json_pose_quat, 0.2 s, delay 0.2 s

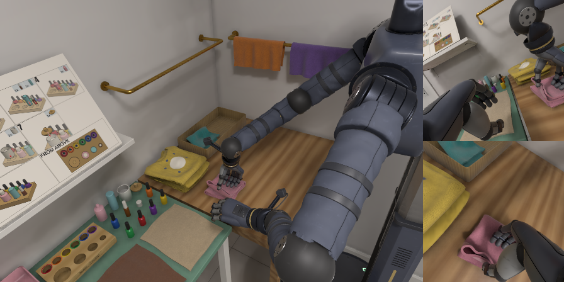R 518 78 41, 23 39 -89, -1 -92 -40, 41, tips 15 19 125, 21 74 126, 4 75 125, -12 76 121, -27 77 109. L 415 253 102, 50 -22 -84, -86 -6 -50, 34, tips 15 -22 124, 21 -71 125, 4 -71 125, -12 -72 122, -28 -74 109. Base. Camera 95 819 858, 43 -70 -58, -88 -47 -8
{"right": {"position": [0.518, 0.078, 0.041], "rotation": [0.201, -0.973, 0.028, -0.110], "gripper": 0.041, "thumb": [0.015, 0.019, 0.125], "index": [0.021, 0.074, 0.126], "middle": [0.004, 0.075, 0.125], "ring": [-0.012, 0.076, 0.121], "little": [-0.027, 0.077, 0.109]}, "left": {"position": [0.415, 0.253, 0.102], "rotation": [0.102, -0.678, 0.677, -0.267], "gripper": 0.034, "thumb": [0.015, -0.022, 0.124], "index": [0.021, -0.071, 0.125], "middle": [0.004, -0.071, 0.125], "ring": [-0.012, -0.072, 0.122], "little": [-0.028, -0.074, 0.109]}, "base": [0.000, 0.000, 0.000]}

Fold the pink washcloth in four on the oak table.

{"right": {"position": [0.518, 0.077, 0.041], "ring": [-0.012, 0.077, 0.121]}}
